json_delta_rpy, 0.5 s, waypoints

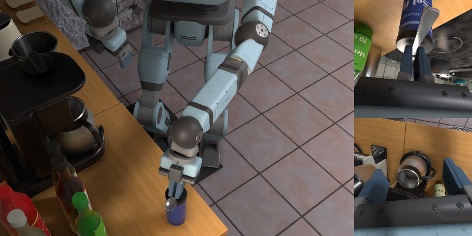R 644 -123 374, -33 -6 -94, 43 88 -21, 94. L 908 100 154, 42 -8 -91, 18 98 0, 7. Camera 1431 190 1055, -65 -11 -76, -17 99 0

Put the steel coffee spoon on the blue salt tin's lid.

{"right": {"position": {"x": -0.1, "y": -0.3, "z": 0.4}, "rotation": {"roll": 0.1, "pitch": 0.1, "yaw": -0.1}}, "left": {"position": {"x": -0.3, "y": -0.3, "z": -0.1}, "rotation": {"roll": 0.0, "pitch": 0.0, "yaw": 0.1}, "grip": 0.34}}
